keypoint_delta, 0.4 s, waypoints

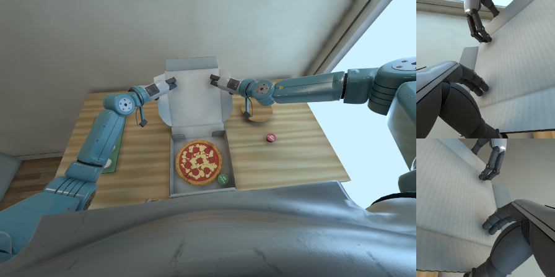R 60 446 502, -13 68 72, -90 -38 20, 76, tips 11 -3 123, 21 88 125, 4 88 125. L -182 445 477, -2 68 73, -85 37 -37, 75, tips 11 2 123, 20 -87 125, 4 -88 125. Base. Camera 1415, 0 88 47, 100 0 0

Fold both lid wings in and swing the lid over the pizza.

R449486494524498484539523499t504508501i500501500m500501500 L551485506480501479463523491t504492501i501499500m500499500 B500500500
